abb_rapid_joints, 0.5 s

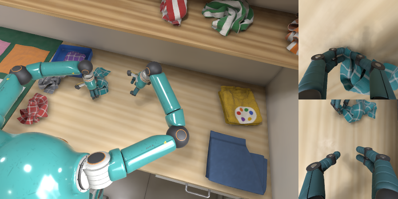R joints 85 75 -37 97 104 -85 37, 552 -225 941, 12 43 -89, 99 5 16, 39, tips 0 -29 146, 12 27 147, -12 27 147. L joints 104 36 -70 82 -97 90 112, 539 18 796, -2 -1 -100, 72 69 -2, 11, tips 0 13 143, 12 -15 145, -12 -15 145. Torso joints 379. Base. Camera -61 -413 1842, 53 8 -84, 24 -97 6
T_ROB_R: MoveAbsJ [84.6,75.4,-36.6,97.1,103.6,-85.0,37.3], vmax, fine, tool0;
T_ROB_R: g_MoveTo 38.8;
T_ROB_R: Set_thumb [0.0,-28.5,145.7];
T_ROB_R: Set_index [11.5,27.4,146.6];
T_ROB_R: Set_middle [-11.5,27.4,146.6];
T_ROB_L: MoveAbsJ [104.0,36.2,-69.9,82.3,-96.5,89.8,112.0], vmax, fine, tool0;
T_ROB_L: g_MoveTo 11.4;
T_ROB_L: Set_thumb [0.0,13.4,142.6];
T_ROB_L: Set_index [11.5,-15.4,144.6];
T_ROB_L: Set_middle [-11.5,-14.8,144.7];
Set_torso [378.9];
Set_base [0.0,0.0,0.0];

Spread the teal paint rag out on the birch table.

T_ROB_R: MoveAbsJ [84.6,75.4,-36.6,97.0,103.6,-85.0,37.3], vmax, fine, tool0;
T_ROB_R: g_MoveTo 39.1;
T_ROB_R: Set_thumb [0.0,-28.7,145.7];
T_ROB_R: Set_index [11.5,26.9,146.5];
T_ROB_R: Set_middle [-11.5,27.0,146.5];
T_ROB_L: MoveAbsJ [103.7,36.3,-69.9,81.8,-96.6,89.6,111.2], vmax, fine, tool0;
T_ROB_L: g_MoveTo 0.0;
T_ROB_L: Set_thumb [0.0,-11.1,130.7];
T_ROB_L: Set_index [11.5,6.3,136.2];
T_ROB_L: Set_middle [-11.5,7.3,136.1];
